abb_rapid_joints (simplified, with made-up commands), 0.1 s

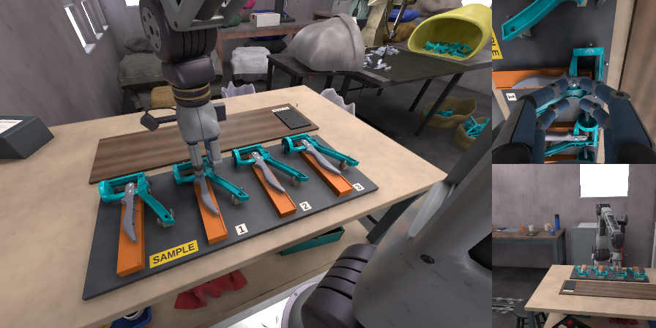R joints -20 -2 126 0 57 21, 656 125 64, 0 0 -100, 100 -1 0, 16, tips 18 -16 146, 18 16 147, -18 16 147, -18 -16 147. Torso joints 221. Base. Head -22 42. Camera 327 159 359, 69 -27 -68, -37 -93 0
MoveAbsJ [-20.2,-2.5,125.5,0.1,56.9,20.6], v10, fine, tool0;
g_MoveTo 15.9;
Set_thumb [18.5,-15.6,146.3];
Set_index [18.4,16.3,146.7];
Set_middle [-18.4,16.0,147.0];
Set_ring [-18.4,-15.9,146.6];
Set_torso [221.0];
Set_base [0.0,0.0,0.0];
Set_head [-21.6,42.5];

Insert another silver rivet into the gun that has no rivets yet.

MoveAbsJ [-20.2,-2.9,124.9,0.1,57.9,20.6], v30, fine, tool0;
g_MoveTo 16.0;
Set_thumb [18.5,-15.6,146.2];
Set_index [18.4,16.4,146.7];
Set_middle [-18.4,15.8,147.0];
Set_ring [-18.4,-15.5,146.6];
Set_base [0.0,-0.3,0.0];
